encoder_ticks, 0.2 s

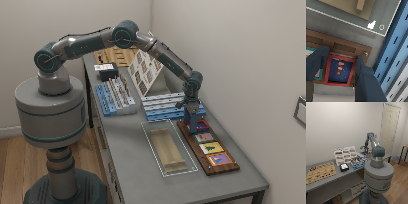R joints 19 62 65 7 57 -31, 691 -201 34, -2 12 -99, -14 98 12, 71. Torso joints 194. Base. Camera 305 -1520 974, 13 84 -52, 99 -14 3
2266,2753,2785,2133,2693,1690,71,194,0,0,2048

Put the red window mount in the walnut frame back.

2265,2755,2787,2133,2688,1690,69,194,0,0,2048
